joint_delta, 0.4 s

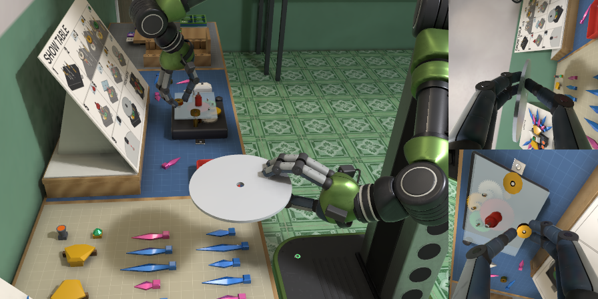R joints -14 32 37 -10 -107 -15, 538 -129 81, 0 0 -100, 87 49 0, 19, tips 0 -19 145, 12 17 147, -12 17 147. L joints 67 -13 77 61 -80 -115, 384 336 177, 88 -45 17, 15 -8 -98, 0, tips 0 9 144, 12 -7 146, -12 -6 146. Torso joints 825. Base. Camera 528 927 625, -9 -83 -56, -100 9 2

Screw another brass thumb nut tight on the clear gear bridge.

R446400666252621056507t500497500i500504500m500504500 L500500500501500499500t500475486i500527483m500523487 B500500500
